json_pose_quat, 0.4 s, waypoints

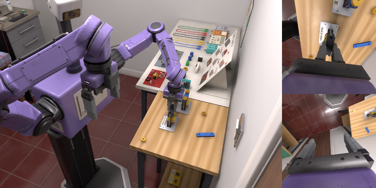R 377 -193 491, 0 0 -100, 0 100 0, 94. L 407 269 116, 0 0 -100, 99 17 0, 22. Base. Camera 729 -564 941, -40 66 -64, 85 52 0
{"right": {"position": [0.377, -0.193, 0.491], "rotation": [0.000, 0.000, 1.000, 0.000], "gripper": 0.094}, "left": {"position": [0.407, 0.269, 0.116], "rotation": [0.001, -0.643, -0.766, 0.000], "gripper": 0.022}, "base": [0.000, 0.000, 0.000]}

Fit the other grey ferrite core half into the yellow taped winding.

{"right": {"position": [0.377, -0.194, 0.491]}, "left": {"position": [0.407, 0.269, 0.105], "gripper": 0.000}}
